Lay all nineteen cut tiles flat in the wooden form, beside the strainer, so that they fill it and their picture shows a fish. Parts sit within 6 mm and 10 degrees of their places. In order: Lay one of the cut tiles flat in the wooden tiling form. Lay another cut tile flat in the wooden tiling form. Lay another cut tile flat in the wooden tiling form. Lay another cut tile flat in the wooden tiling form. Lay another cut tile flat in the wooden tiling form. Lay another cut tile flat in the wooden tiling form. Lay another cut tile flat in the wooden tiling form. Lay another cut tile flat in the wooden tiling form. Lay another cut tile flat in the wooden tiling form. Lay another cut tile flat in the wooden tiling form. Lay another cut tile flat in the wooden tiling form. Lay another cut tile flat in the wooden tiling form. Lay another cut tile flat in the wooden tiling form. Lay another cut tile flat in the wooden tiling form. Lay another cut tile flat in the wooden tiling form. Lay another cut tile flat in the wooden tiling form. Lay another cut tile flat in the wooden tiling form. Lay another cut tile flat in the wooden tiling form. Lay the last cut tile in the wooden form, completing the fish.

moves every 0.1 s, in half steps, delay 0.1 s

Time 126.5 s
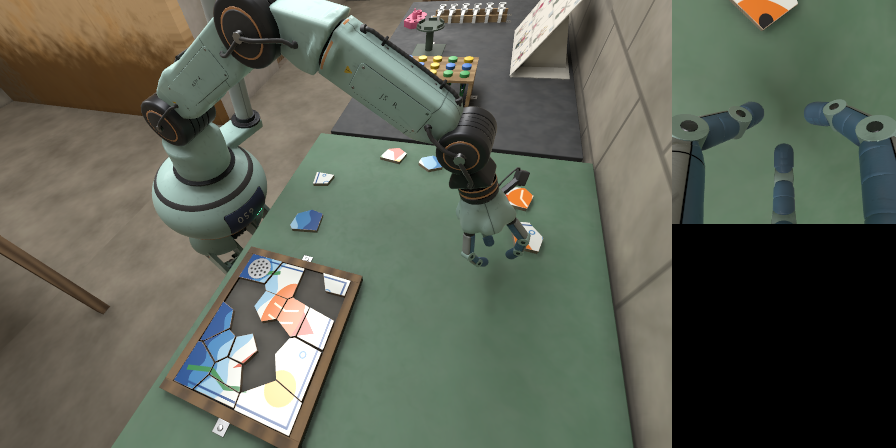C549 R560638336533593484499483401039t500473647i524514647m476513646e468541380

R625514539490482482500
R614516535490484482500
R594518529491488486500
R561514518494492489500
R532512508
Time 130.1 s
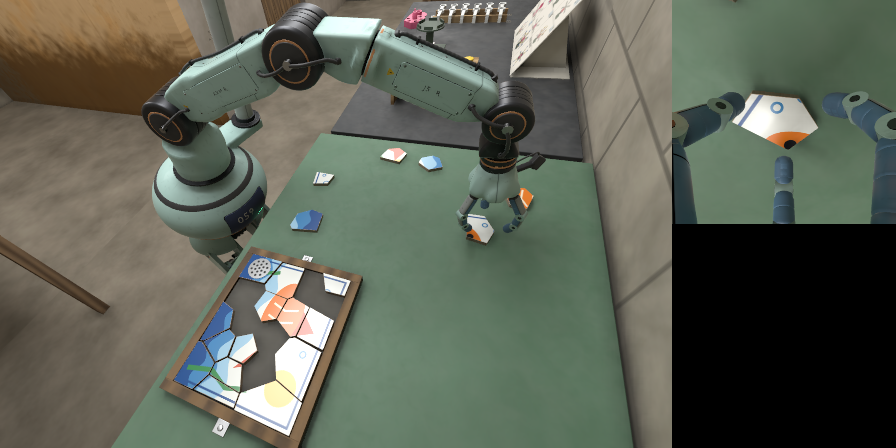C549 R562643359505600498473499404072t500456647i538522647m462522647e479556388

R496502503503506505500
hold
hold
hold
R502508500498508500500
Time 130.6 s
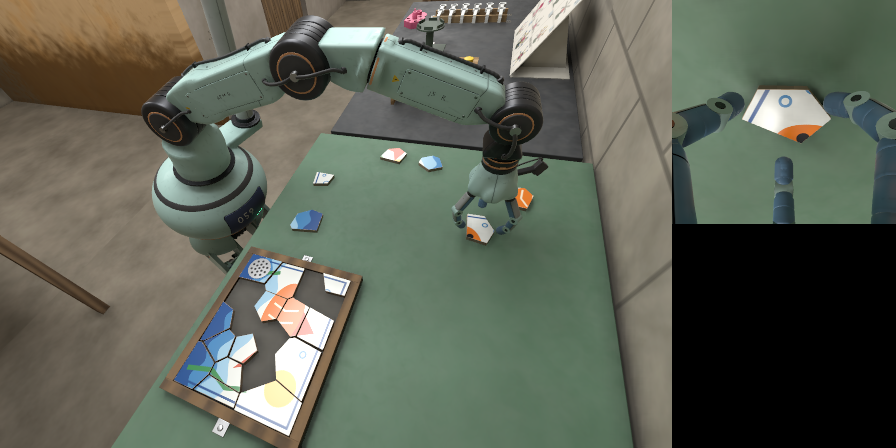C549 R560644360500600500466500406073t500456647i538522647m462522647e480559388

R502518500498516500500
R502526502500512500500
R500528502
R500522500
R500514500t500505500i496497500m504498500
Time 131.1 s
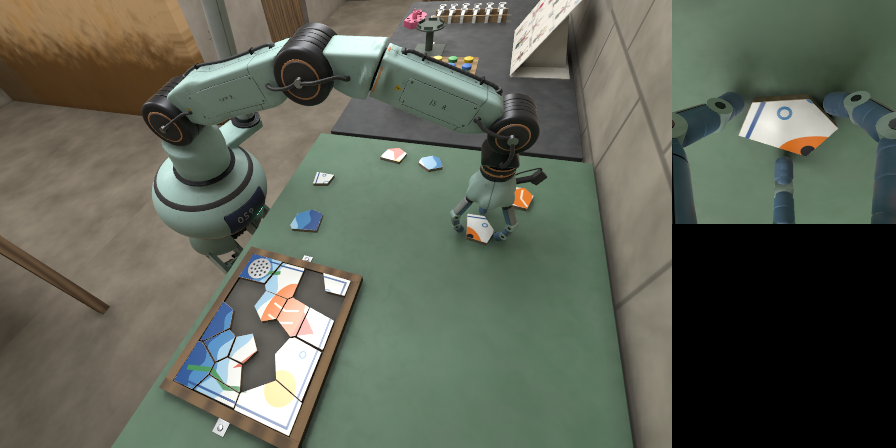C549 R561649361500600500459500409073t500456647i538522647m462522647e481562388

R500506500
Rt500505500i496497500
Rt500505500i495498500m504498500
Rt500501500i495498500m504498500
Ri499500500m504498500
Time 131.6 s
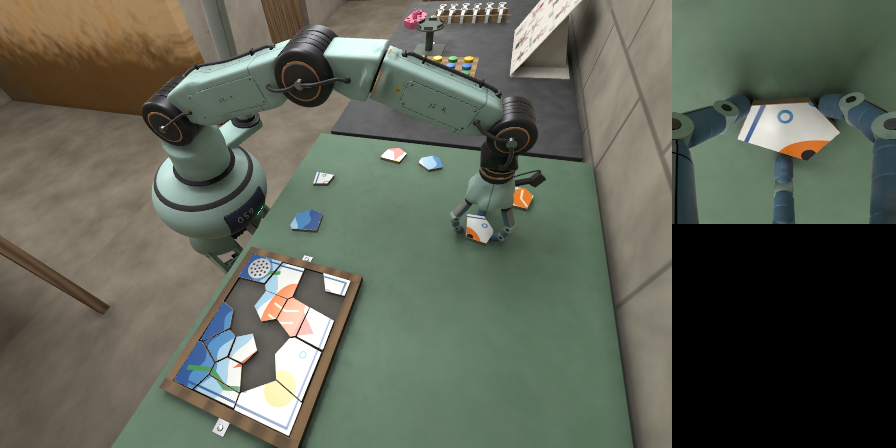C549 R560650360500600499459499409064t500462647i535520647m464521646e482563388

Rm504498500
Rm504498500
hold
Rt500503499i496498499
Rt500507498i492495498m507496498
Rt500510497i488493496m511494497
R502502500t500509498i489493497
R500490500
R496476499
R480468494
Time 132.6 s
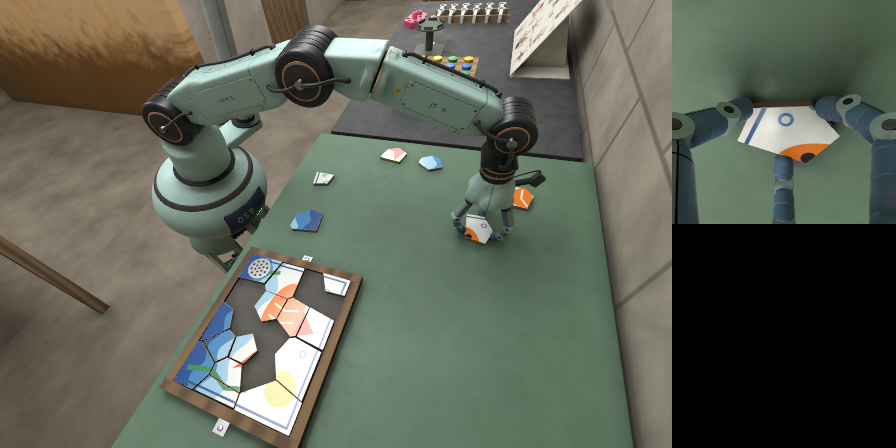C549 R560650360500600500459499409058t500464646i532519646m468519646e481562388

R461464488500502502500
R432466477503502504500
R405470467503502504500
R388478462503502505500
R384488461503502505500
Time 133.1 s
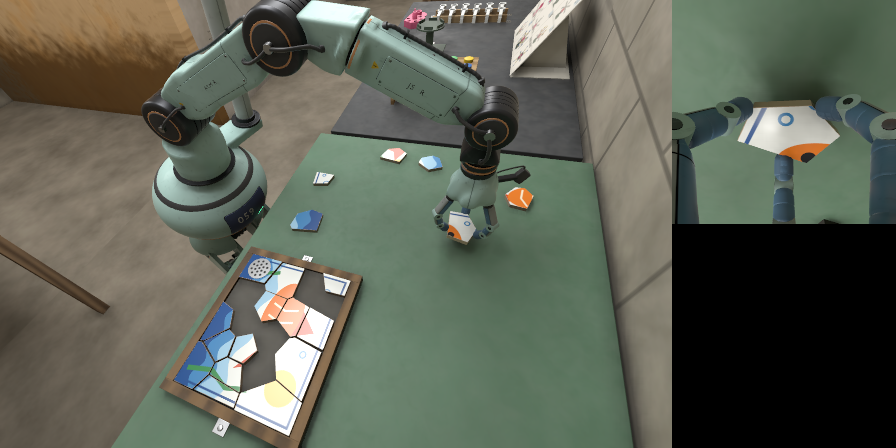C549 R546641356499600501457500409058t500464646i532519646m468519646e472544385

R384496461503502505500
R382498461504500507500
R382498461504500507500
R381500459502502508500
R381500459502502508500
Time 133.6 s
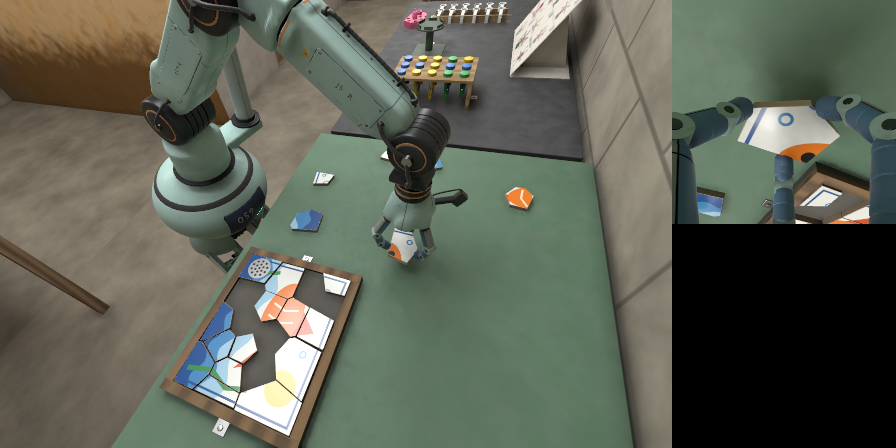C549 R513639345495600504457501410058t500464646i532519646m468519646e456527381

R381500459503502505500
R381504459503502505500
R384506461504502507500
R395508465
R412508469501500506500
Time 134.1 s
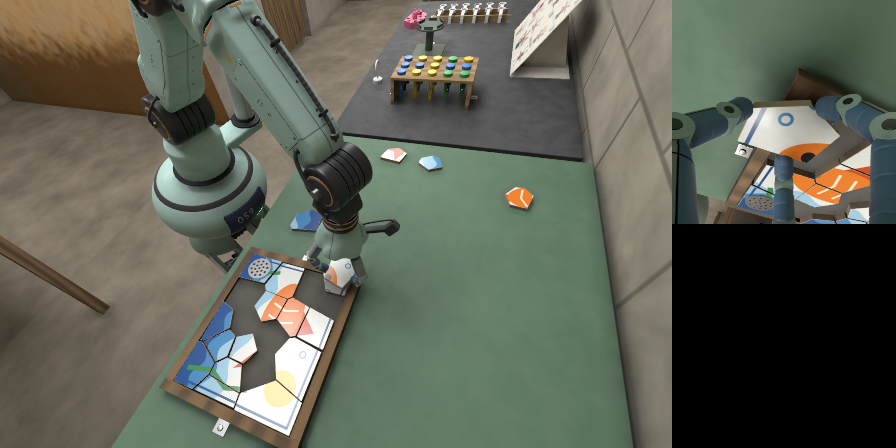C549 R481640335490599507455502411058t500464646i532519646m468519646e442519377

R443506481
R471506490
R489504496
R498500498500502502500
hold
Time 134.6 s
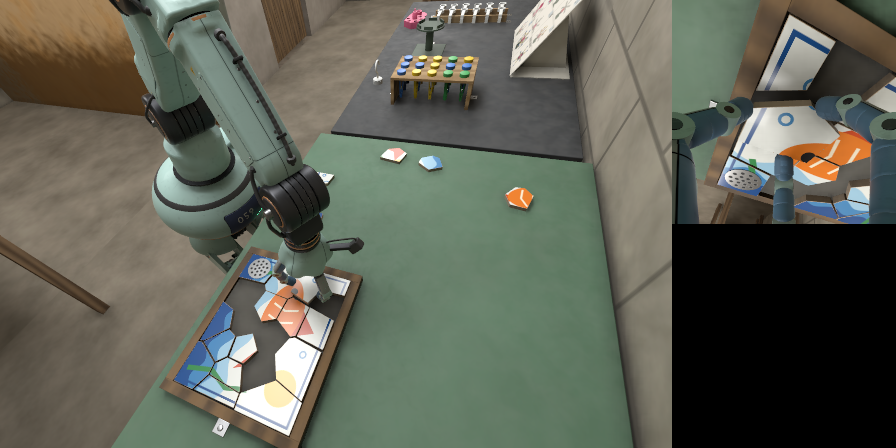C549 R467642331488599508455501411058t500464646i532519646m468519646e438518374

hold
R502504502500496500500
R503508504500492500500t500507499i490495498m509496498
R502512502
R502512500t500506499i491496498m508496499
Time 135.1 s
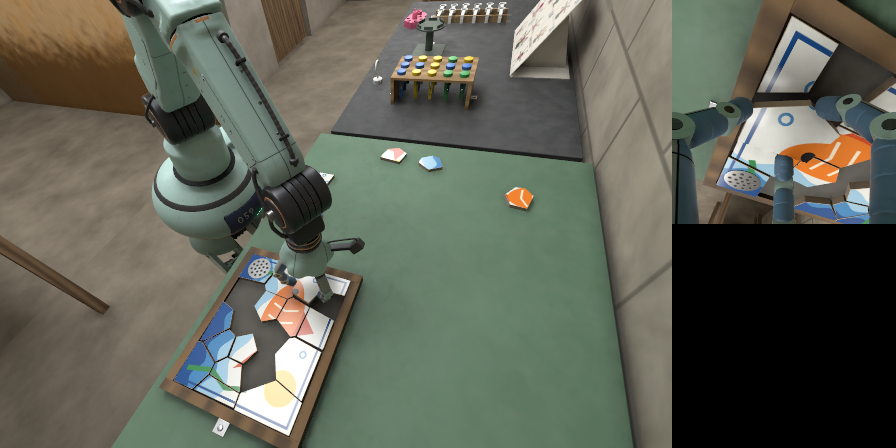C549 R467643331487599508456501410058t500464646i532519646m468519646e438518374

R500510500
R500506500
Rm508496498
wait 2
R500502500t500503499i496497499m504498499
R500504500t500501500i499500500m500500501
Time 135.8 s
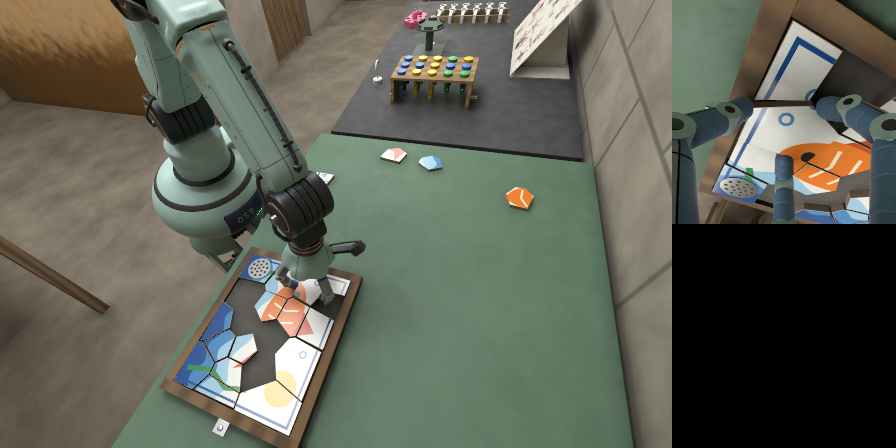C549 R467645331487599507457501410059t500464646i532519646m468519646e439519373

Rt500498500i502501500m498501500
R500500500t500496500i503502500m497502500
R500492500
R500484502i501501500
R505478503t500498500i501500500
